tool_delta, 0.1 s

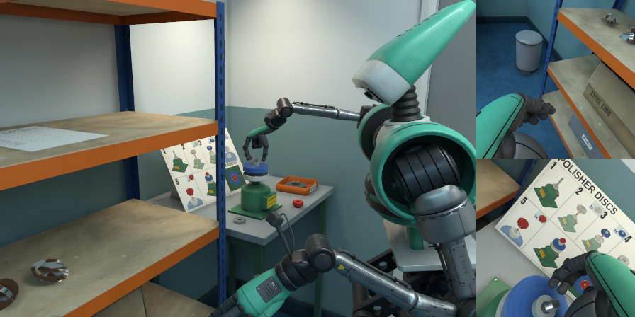R 70 356 1462, 0 100 0, -87 0 49, 44, tips 15 17 125, 24 76 126, 6 77 126, -10 41 63, -22 40 58. L -7 494 724, -41 71 58, 71 -16 69, 96, tips 15 12 123, 21 -106 124, 4 -106 125, -13 -107 122, -28 -104 102. Base. Camera 569, 0 24 97, 100 0 0

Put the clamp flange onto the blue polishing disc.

R516499458494499500501t500500500i500500500m501500500r500500502l500500501 L500500500 B500500500
